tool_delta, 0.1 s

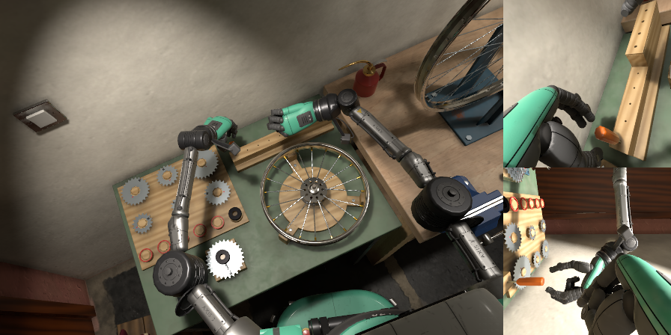R -45 929 534, -69 57 44, -67 -28 -69, 0, tips 21 44 80, 18 47 124, 6 44 75, -10 40 66, -23 39 60. L -189 1014 529, 1 100 0, -35 0 -94, 35, tips 15 -22 124, 24 -72 125, 6 -72 125, -10 -40 66, -21 -39 60. Base. Camera 1181, -10 91 39, 99 11 0

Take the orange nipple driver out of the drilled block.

R500500501t500500499i500501500m500500500r500500501l500500500 L503496526500500500501t500500500i500501500m500500500r500500500l500500500 B500500500
